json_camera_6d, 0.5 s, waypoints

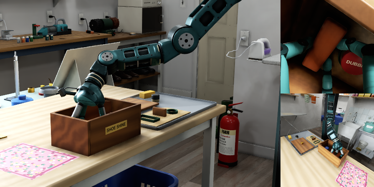R -176 126 1507, -12 99 8, 57 0 82, 44, tips 0 -36 153, 24 14 150, -24 14 151. Base. Camera 512, 1 -97 -23
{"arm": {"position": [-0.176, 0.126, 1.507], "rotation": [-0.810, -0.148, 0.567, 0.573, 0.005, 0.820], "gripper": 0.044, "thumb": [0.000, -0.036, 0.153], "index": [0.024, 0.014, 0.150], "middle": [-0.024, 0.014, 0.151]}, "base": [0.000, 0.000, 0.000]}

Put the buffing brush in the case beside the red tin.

{"arm": {"position": [-0.176, 0.126, 1.507], "rotation": [-0.810, -0.147, 0.567, 0.573, 0.005, 0.820], "gripper": 0.065, "thumb": [0.000, -0.040, 0.153], "index": [0.036, 0.021, 0.153], "middle": [-0.036, 0.021, 0.153]}, "base": [0.000, 0.000, 0.001]}
